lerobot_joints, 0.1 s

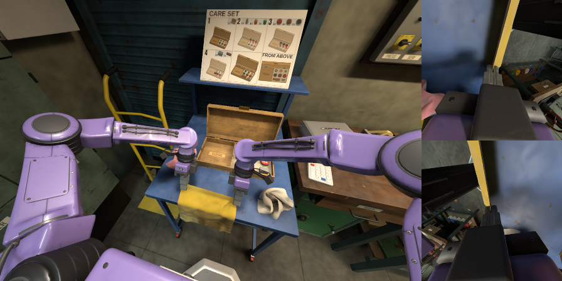R joints 124 3 44 95 -3 -78 -20, 377 -13 868, -44 -1 -90, 90 2 -44, 2. L joints 117 47 50 110 -27 -98 -11, 381 209 867, -44 -1 -90, -90 -1 44, 2. Torso joints 692. Base. Camera 129 23 1412, 69 20 -69, 27 -96 0
{"right_j1.pos": 123.9, "right_j2.pos": 3.2, "right_j3.pos": 43.5, "right_j4.pos": 95.4, "right_j5.pos": -2.9, "right_j6.pos": -78.1, "right_j7.pos": -19.6, "right_grip.pos": 2, "left_j1.pos": 117.0, "left_j2.pos": 47.0, "left_j3.pos": 49.5, "left_j4.pos": 110.2, "left_j5.pos": -27.3, "left_j6.pos": -98.2, "left_j7.pos": -11.1, "left_grip.pos": 2, "t1.pos": 691.5, "forward.pos": 0.0, "left.pos": 0.0, "turn_left.pos": 0.0}

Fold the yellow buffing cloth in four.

{"right_j1.pos": 121.4, "right_j2.pos": 3.0, "right_j3.pos": 43.9, "right_j4.pos": 89.9, "right_j5.pos": -2.6, "right_j6.pos": -82.2, "right_j7.pos": -19.4, "right_grip.pos": 0, "left_j1.pos": 115.7, "left_j2.pos": 44.2, "left_j3.pos": 50.2, "left_j4.pos": 104.5, "left_j5.pos": -25.5, "left_j6.pos": -99.7, "left_j7.pos": -13.2, "left_grip.pos": 0, "t1.pos": 691.3, "forward.pos": 0.1, "left.pos": 0.0, "turn_left.pos": 0.0}
